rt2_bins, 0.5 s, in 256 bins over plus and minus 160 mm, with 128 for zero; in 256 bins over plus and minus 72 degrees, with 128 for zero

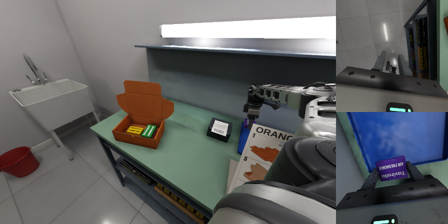R 230 -741 950, -16 -10 -98, -37 93 -3, 74. L 366 249 1125, 34 0 -94, 0 -100 0, 34. Base. Head -37 34. Camera 112 -54 1374, 66 -49 -56, -60 -80 0

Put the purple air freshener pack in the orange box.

0 168 208 168 126 128 178 88 128 128 128 128 128 128 176 128 128 128 128 128
